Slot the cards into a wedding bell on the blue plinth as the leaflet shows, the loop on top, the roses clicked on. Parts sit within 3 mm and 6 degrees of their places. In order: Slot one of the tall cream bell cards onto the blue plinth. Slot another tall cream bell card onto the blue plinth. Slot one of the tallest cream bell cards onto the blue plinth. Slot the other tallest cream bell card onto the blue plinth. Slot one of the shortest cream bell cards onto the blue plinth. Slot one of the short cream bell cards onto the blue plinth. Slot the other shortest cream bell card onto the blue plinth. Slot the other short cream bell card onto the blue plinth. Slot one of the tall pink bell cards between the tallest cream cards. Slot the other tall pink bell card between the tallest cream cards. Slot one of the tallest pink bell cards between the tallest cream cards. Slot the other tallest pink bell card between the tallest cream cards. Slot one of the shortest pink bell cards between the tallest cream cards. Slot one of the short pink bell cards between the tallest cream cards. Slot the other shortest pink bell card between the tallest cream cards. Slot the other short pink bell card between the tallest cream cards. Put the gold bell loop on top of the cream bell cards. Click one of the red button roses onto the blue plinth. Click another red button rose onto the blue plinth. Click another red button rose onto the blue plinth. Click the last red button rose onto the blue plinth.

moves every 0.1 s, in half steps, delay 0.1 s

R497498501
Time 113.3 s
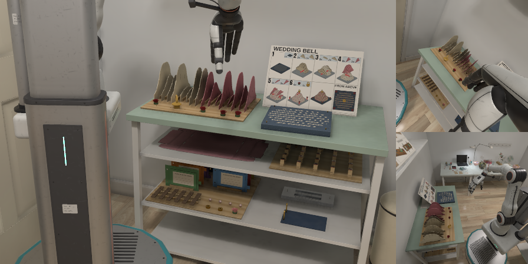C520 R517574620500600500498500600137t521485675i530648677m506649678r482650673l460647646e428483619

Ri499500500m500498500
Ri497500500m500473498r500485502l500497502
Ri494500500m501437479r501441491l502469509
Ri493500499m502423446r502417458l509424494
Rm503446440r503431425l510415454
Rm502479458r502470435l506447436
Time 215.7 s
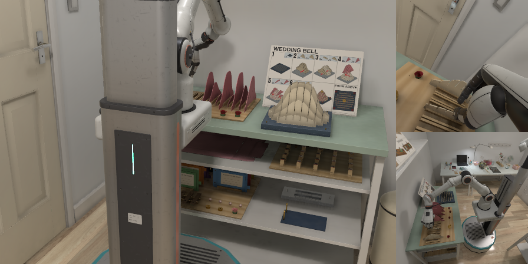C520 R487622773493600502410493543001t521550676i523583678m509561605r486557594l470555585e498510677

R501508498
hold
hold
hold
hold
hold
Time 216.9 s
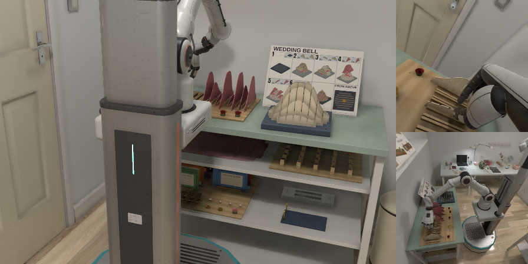C520 R487626773492600503410492543001t521550676i523583678m509561605r486557594l470555585e498512678

R502534501
R501526498
R500520496
R499518497
R501510498
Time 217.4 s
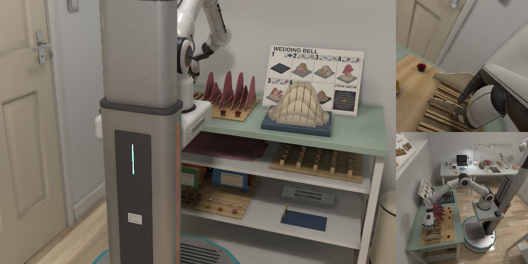C520 R487634774492600501410492543001t521550676i523583678m509561605r486557594l470555585e499515681

hold
hold
R501498498t500502500i500497500
Rt500504500i500495500
Ri500495500
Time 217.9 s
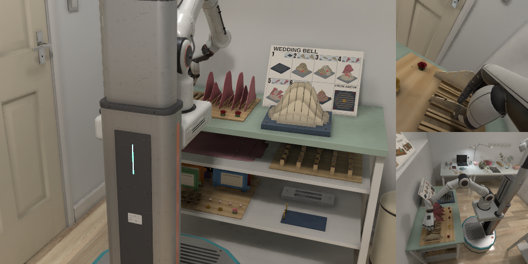C520 R487635774492600501410492543000t522551676i523582678m509561605r486557594l470555585e500516681

Rt500504500i501495500
Rt500503500i501495500
Rt500503500i501495500
R501496498t500501500i500499499
R501480498t500503499i501495498m500500499r500500499l500500499
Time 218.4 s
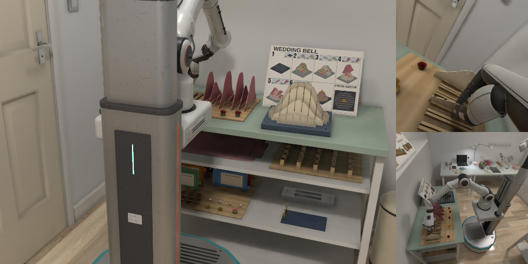C520 R487635774492600501410492543000t522555677i523576679m509561605r486557594l470555585e500516681

R501464498t500508497i501491496m500500496r500500496l500500497
R500458500t501514495i502490496m500499495l501500496
R502462501i501492496m500500495r500500496l502501496
R503476499t501513496i501493497m500500495r500500496l501501496
Rt502514496m500500496r500501496l501501496
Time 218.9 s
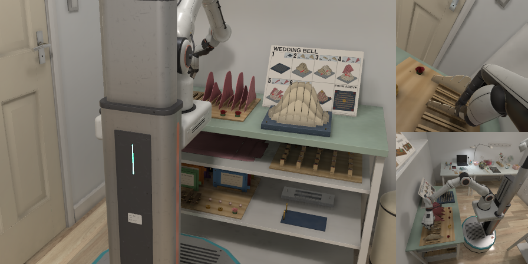C520 R487627774492600502410492543000t521555676i524568677m509561599r486557589l471556580e499512679

R501500498t502514497m500500496r500501496l500501497
Rt502513497i501495498m500500496r500501496l500501497
Rt502511497i500498499m500501496r500501497l500501497
Rt502508498i500501500m500501500r499501500l500501500
Rm500501504r499500503l500499503
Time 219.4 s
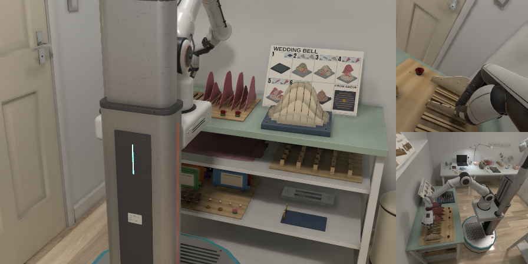C520 R487627774492600501410492543000t520554677i524569677m509562593r486558583l470557576e499512679

Rt502505499i500503501m500500506r500500505l501499504
Rt502504499i500504501m500500507r500499505l501499505
Rm500500506r500500505l501499504
Rt501503499l500499503
Rm500500502r500500503l500500502
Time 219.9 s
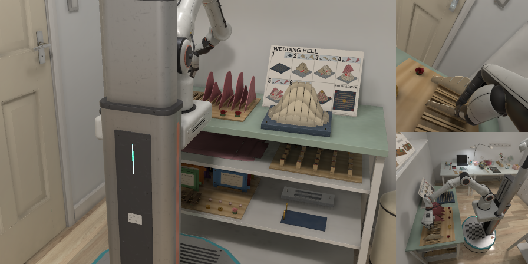C520 R487627774492600501410492543000t520554677i525571678m509562601r486558590l470556581e499512679

Rm500500501
Rt501504499
Rl501500500
hold
Rr500500499
hold
Rt501503499
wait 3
Rm500500499l500500499
Rr500500499
hold
hold
Rt501504498
Ri500504500
Ri500503500m500500499
Rt501505499i500502500m500500498r500500498l501500498
R499496497t501504499i500504500
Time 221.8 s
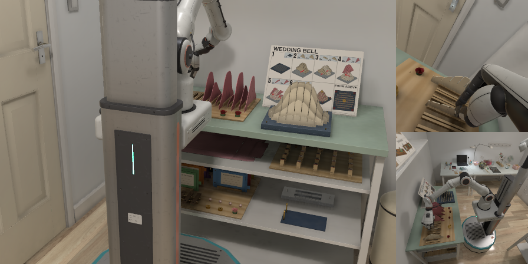C520 R487627774492600501410492543000t520554676i525571678m509562602r486557591l469556582e499512679

R499492497503500499500t501499499i499509501m500500501r500500501l501500501
R500492496t501494500i498518503m500500504r500500503
Rt501493500i499515501m500500505l500500503
Ri498513500r500500503l500500502
Rt500498500i499505498r500500502
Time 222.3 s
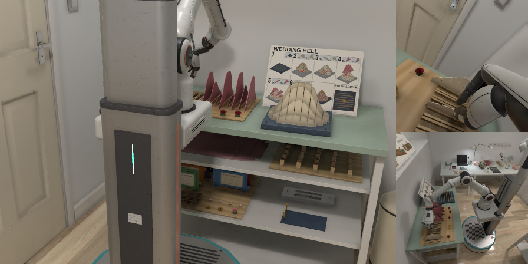C520 R487626773492600503410492543002t521549676i524582681m509562605r486557592l470556583e498511678

Rt500501500i499502499
hold
hold
R500512500t500501500i499500500
R501528503498500499500
R500530500t500501500
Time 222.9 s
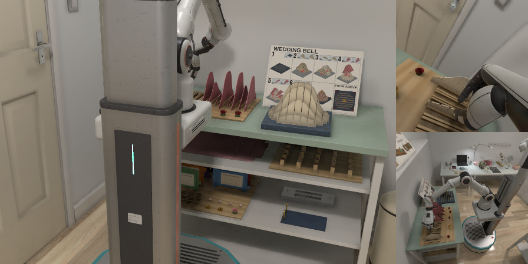C520 R487628774492600502410492543005t521548676i522586678m509562606r486557594l470556584e499513679

R501524498
R501518498
R501518498
R501510498t500501500
hold
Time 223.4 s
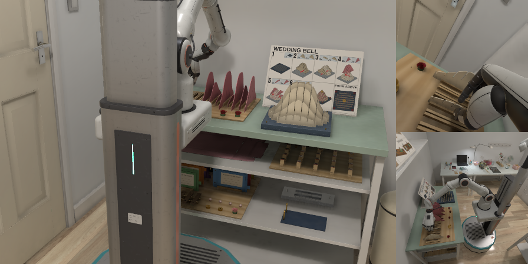C520 R487635774493600501410493543004t521549676i522586678m509562606r486557594l470556584e499516681

hold
Rt500501500i500499500
Rt500503500i500497500
hold
Rt500503500i500496500
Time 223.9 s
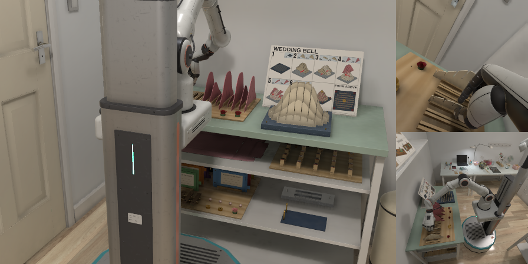C520 R487635774493600502410493543000t521552676i522583678m509562606r486557594l470556584e499516681

Rt500503500i500496500
Rt500503500
Rt500503500i501496500
Rt500503500i501496500
Rt500503500i501496500
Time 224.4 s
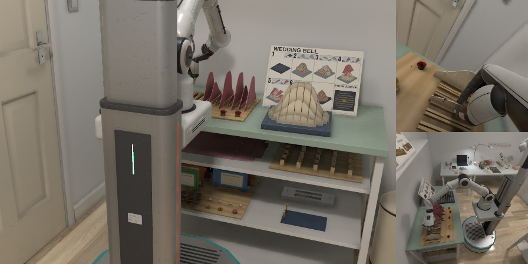C520 R487635774493600502410493543000t521556676i523578679m509562606r486557594l470556584e499516681

Rt500503500
Rt500503499i500496498m500500499r500500499
Rt501507497i501491496m500499495r500500496l500500497
R499496497t501511496i502488495l501500496
R501482498m500500495r500500496l501501496
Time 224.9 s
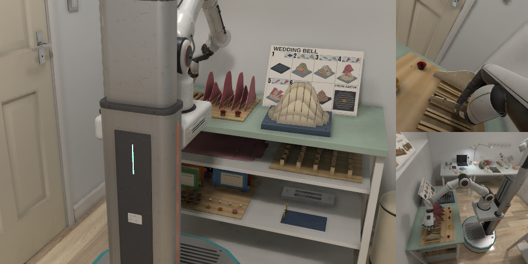C520 R487635774493600501410493543000t521557676i523576678m509561602r486557591l470556582e499516681

R501466498m500500495r500500496l501501496
R501460498i502488496r500500496
R501464498m500500496r500501496l500501497
R501478498m500500496r499501496l500501497
hold
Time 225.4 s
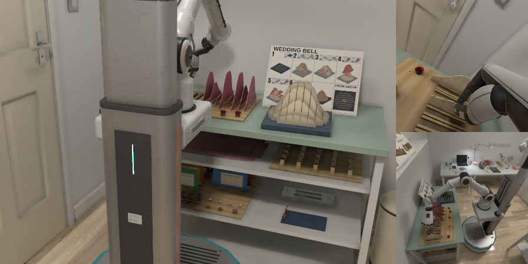C520 R487627774493600502410493543000t521557676i524575678m509562595r486558585l470558576e498512679

Rm500500496r499501496l500501497
R500498500499500502500
Rm500501497l500501498
Rm500502498r500502498
R499492497
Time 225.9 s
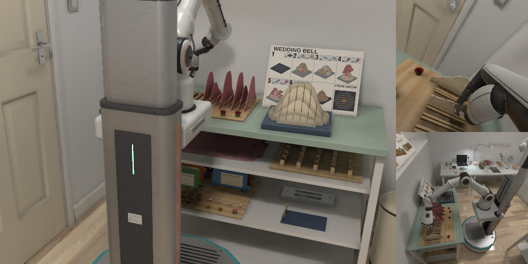C520 R487627774492600501410492543000t521557676i524575678m509563591r486559581l469559573e499513679

R499466497
R501436498
R503408499
R510396497500502500500
R532394489499510497500
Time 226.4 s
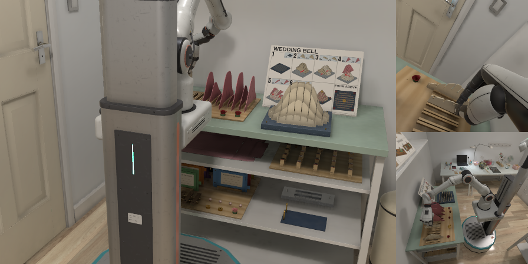C520 R487612774492600502410492544000t521557676i524575678m509564590r486560580l469559573e498508675

R558406478499520497500
R587436465498530499500
R605468457498534499500
R613488454499538497500
R613494454500538496500
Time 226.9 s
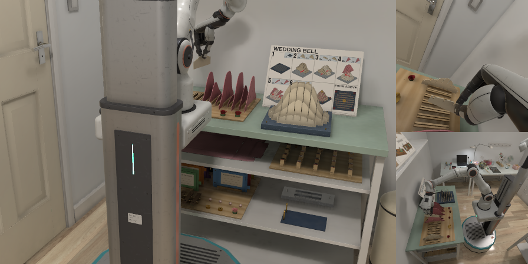C520 R511594766494600503426494567000t521557676i524575678m509564590r486560580l469559573e501495658

R613498452498538495500
R615498453498538495500
R613498452498538495500
R611496453498538495500
R612496456498538495500
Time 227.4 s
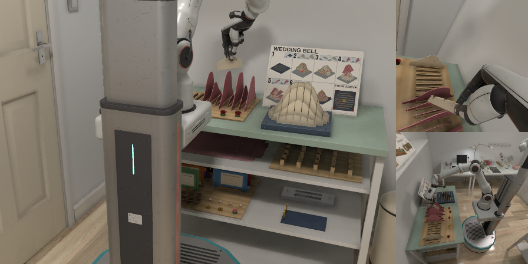C520 R543594753498600503455496589000t521557676i524575678m509564590r486560580l469559573e506491648

R614496456498538495500
R614498455496540494500
R613498454496540494500
R611498453498538495500
R613498454498538495500t502511496i502489496m500500499r500501499l500500499
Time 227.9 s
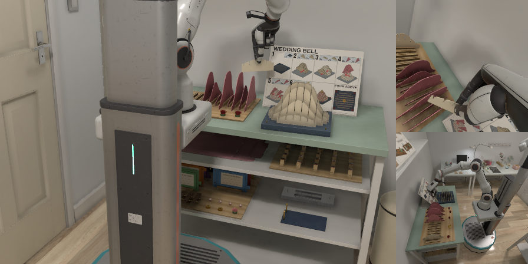C520 R574593741501600501490499600000t521557676i524575678m509564590r486560580l469559573e512491643

R612496456495538496500
R614496456495538496500
R612500456496538494500
R610508455498538495500
R594534457498534495500
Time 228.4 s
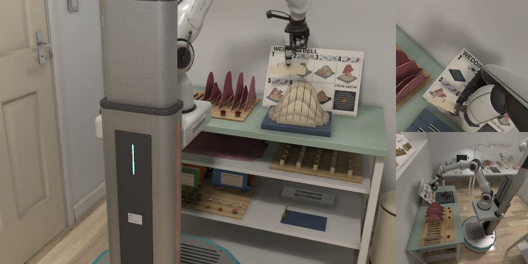C520 R602593731502600497523502597000t522558676i524575678m509564589r486561579l468559572e518494642

R575562461497528497500
R543578472497516497500
R518576481500508496500
R501568487
R495558490
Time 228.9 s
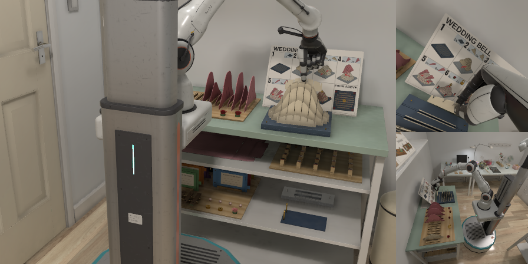C520 R616612722501600496540503592000t522558676i524575678m509564589r486561579l468559572e528501643

R494550493
R496544494
R496534494
R496524494
R497514497
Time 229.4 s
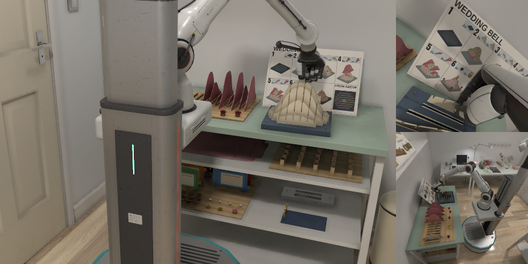C520 R616623721502600496540503592000t522558676i524575678m509564589r486561579l468559572e531504645

R498508499
hold
hold
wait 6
R496498499
R494496498
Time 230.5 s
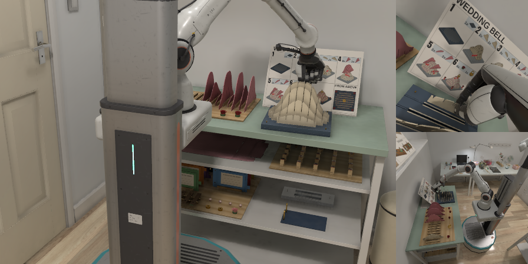C520 R616625721502600496540503592000t522558676i524575678m509564589r486561579l468559572e532504645

hold
hold
hold
R496506499498500499500
R497514497498502499500
R497518497
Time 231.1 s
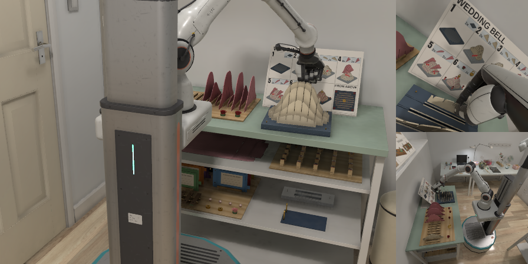C520 R615626721503600495540504592000t522558676i524575678m509564589r486561579l468559572e532505645

R497514497
R497512497
R497510497
R497510497
R497508497
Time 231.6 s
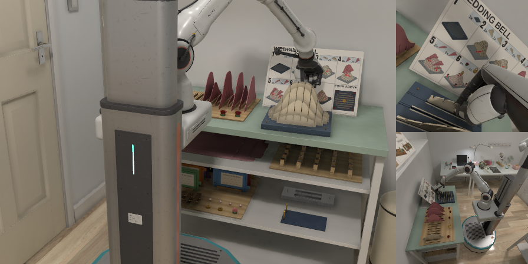C520 R615630720503600495540504591000t522558676i524575678m509564589r486561579l468559572e533506646

R496504499
R496500500
R498500499501502503500
R501502496502502507500
R501502496
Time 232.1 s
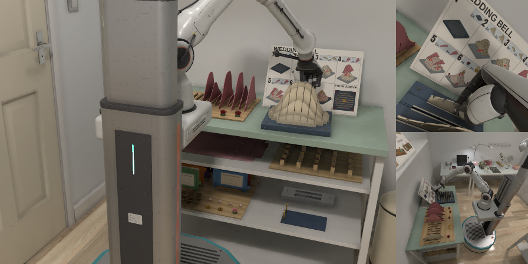C520 R615632720501600495541504591000t522558676i524575678m509564589r486561579l468559572e534507646

hold
hold
R495500496497500501500i501490496
R495504491493498502500
R496510494491498501500
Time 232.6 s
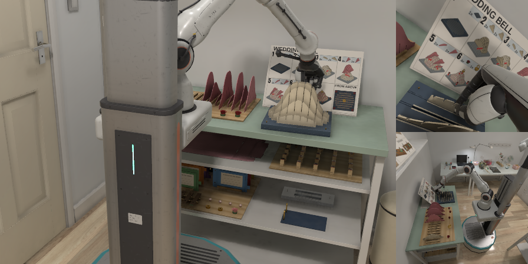C520 R615632720499600495541505591000t522557676i524575678m509564589r486561579l468559572e534508646

R499514497491500501500
R498510499
hold
hold
hold
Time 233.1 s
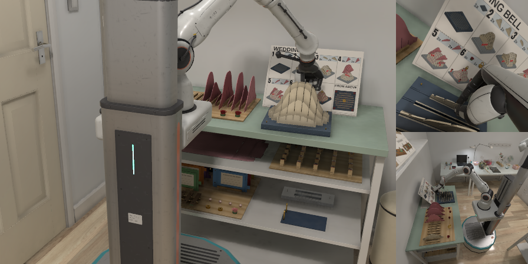C520 R615635719498599489541511591000t522557676i524575678m509564589r486561579l468559572e535509648

Rt501506498i501495498
Rt500499500i500499500
Ri500501500
Rt500499500i500502500
Rt500499500
R498496499t500498500i499502500
hold
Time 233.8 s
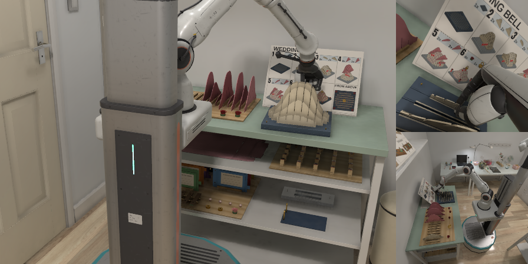C520 R615635719498599489541511591000t521554676i523578678m509564589r486561579l468559572e535509648

Ri499502500m500499502r500499502l500499502
R498488499t500499500i500503500m500500503
R500470500t500499500m500498510r500497509l501497507
R497450501t500497500i499504500m500499506r500498506l501499504
R496434500m499499509l502498508
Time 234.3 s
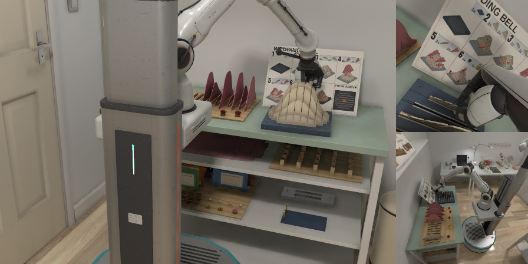C520 R615629719498599489541511591000t521552676i523581678m509562597r486558586l469557578e533507647

R482422502500498500500m499500507r500498505
R462412504500494500500i500501501m499500507l501499506
R434424510500490500500m500500503r500499504
R406448515502484501500r500501502
R386474518501482503500r500501502
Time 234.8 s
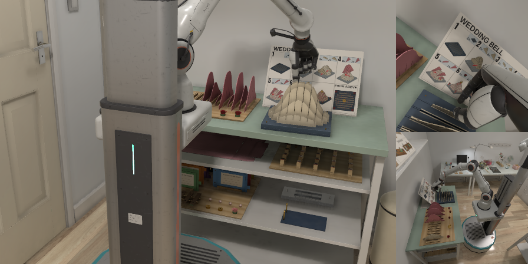C520 R601610722500600491534509594001t521550676i523584679m509562605r486556592l470555585e520495642

R379490517501482503500
R378498516501480503500
R378500516501480503500
R381500518501480503500
R380500522501478503500m500500501
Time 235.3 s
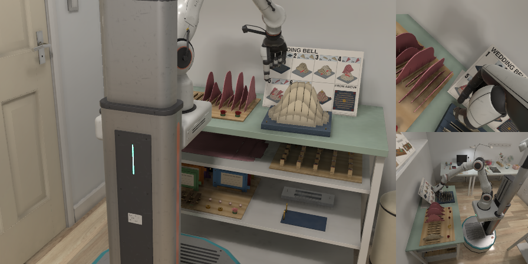C520 R569609726502600492517508598001t521550676i523584679m509562605r486557593l470555585e505487638

R380500526503476503500
R383500529503474503500
R384500534503472503500
R384502538505470504500
R389500542505468504500
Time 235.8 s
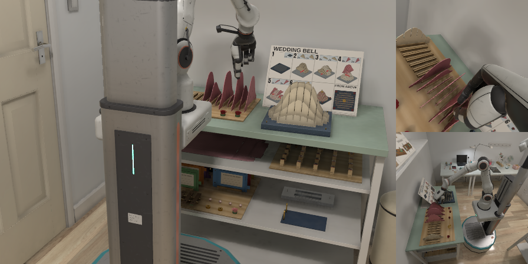C520 R538609735503600495492505600001t521550676i523584679m509562606r486557593l470555585e495484637

R392500546505464504500
R394500551504462506500
R398500552504464506500
R405500555506464507500
R412500556506462507500
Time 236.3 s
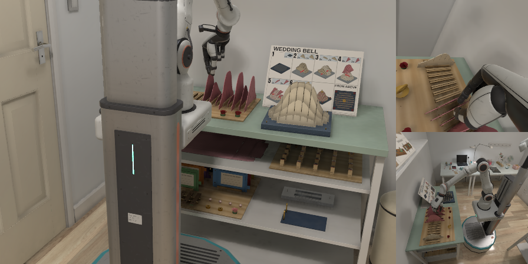C520 R510609749502600499459502591001t521550676i523584679m509562606r486557593l470555585e492486644

R417500558504462506500
R420500557504464506500
R422500556506464507500
R422500556506462507500
R424500558504462506500
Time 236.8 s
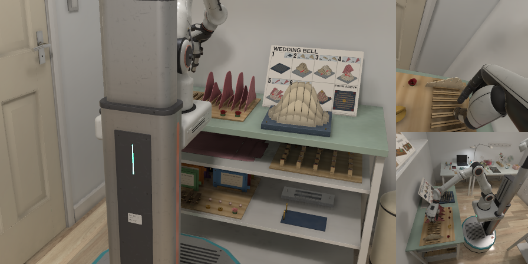C520 R488609765499600502430498571001t521550676i523584679m509562606r486557593l470555585e491493659

R426500557504466506500
R431502550503468508500
R438504544503470508500
R451510537502476505500
R460514530503482503500
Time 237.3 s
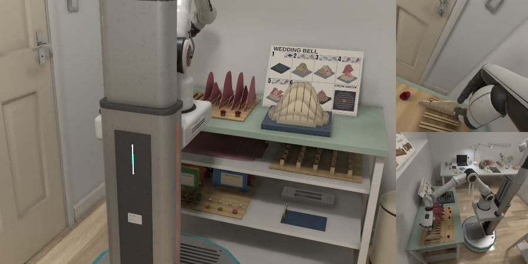C520 R470610778494600502412494548001t521550676i523584679m509562606r486557593l470555585e489504673

R474514518503488503500
R489506506
hold
hold
hold
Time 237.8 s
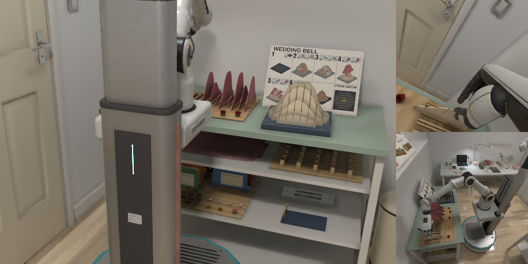C520 R466612781493600503410492543001t521550676i523584679m509562606r486557593l470555585e488507677

hold
hold
R503498497
hold
R503498499
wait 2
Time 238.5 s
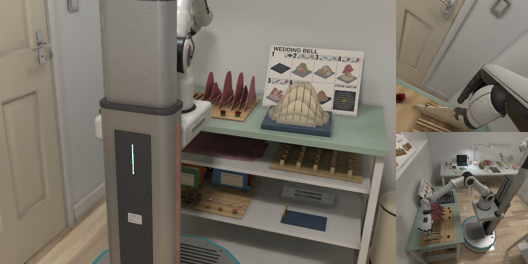C520 R467612781493600503410492543001t521550676i523584679m509562606r486557593l470555585e489507677

R501516498497500501500
R501532498
R501536498
R501526496
R501520496
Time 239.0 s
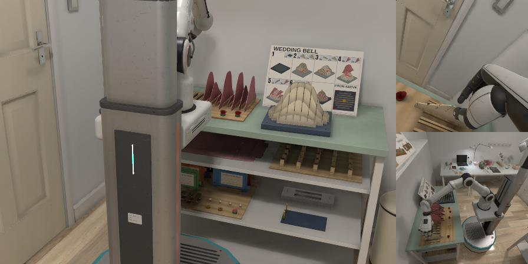C520 R467618781492600501410492543001t521550676i523584679m509562606r486557593l470555585e489510679

R501518496
R501510498
R501502498
R501498498
Rt500501501i500496500
Rt500503501i500494500
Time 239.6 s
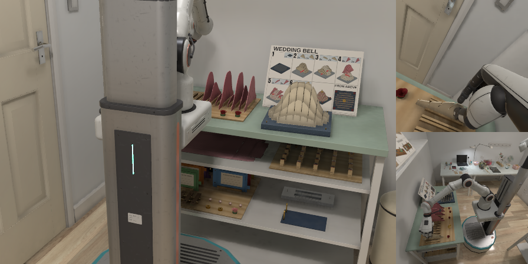C520 R467622781492600502410492543001t521550676i523584679m509562606r486557593l470555585e489512680

Rt500504500i500493499
Rt500506500i501493500
R501494498t500505500
R501480498t500505500
R501464498t500503498i501494498m500500499
